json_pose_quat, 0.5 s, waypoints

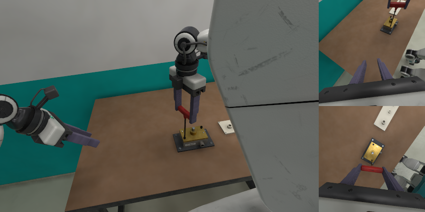R 513 -38 186, 0 1 -100, -96 -27 -1, 77. L 496 299 182, 30 -45 -84, -83 -56 0, 42. Base. Camera 76 136 586, 78 -15 -61, -24 -97 -8
{"right": {"position": [0.513, -0.038, 0.186], "rotation": [0.004, -0.798, 0.602, 0.000], "gripper": 0.077}, "left": {"position": [0.496, 0.299, 0.182], "rotation": [0.132, 0.848, -0.452, 0.245], "gripper": 0.042}, "base": [0.000, 0.000, 0.000]}

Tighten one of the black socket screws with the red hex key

{"right": {"position": [0.513, -0.038, 0.181], "rotation": [0.004, -0.928, 0.373, 0.001], "gripper": 0.067}, "left": {"position": [0.495, 0.299, 0.182]}}
